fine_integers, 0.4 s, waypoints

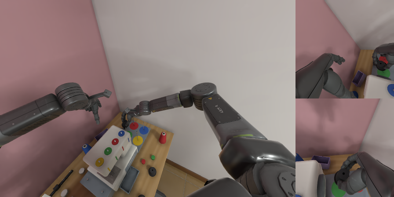R 529 -20 205, -12 45 -88, 97 25 -1, 29, tips 15 23 124, 23 66 125, 6 68 125, -10 43 56, -22 42 51. L 490 102 384, 0 0 -100, -100 0 0, 96, tips 15 12 123, 23 -106 124, 6 -106 125, -10 -40 66, -21 -39 59. Base. Camera 74 -28 778, 72 -26 -64, -33 -94 0
52890,-2008,20507,-16675,-21538,-4065,2909,1536,2294,12428,2315,6647,12505,609,6759,12480,-1042,4315,5571,-2207,4213,5090,49008,10194,38421,22215,-22199,-27,9600,1511,1229,12299,2318,-10556,12428,595,-10617,12530,-998,-4014,6648,-2100,-3862,5937,0,0,0

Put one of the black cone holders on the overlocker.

53505,-1510,11387,-16979,-21880,-3803,1416,1620,3790,12055,2268,6065,12331,579,5842,12160,-1064,4347,5548,-2147,4133,5115,48922,10169,38476,22220,-22201,-33,9600,1507,1200,12308,2258,-10565,12424,550,-10619,12530,-1009,-4052,6608,-2070,-3863,5937,0,1,3
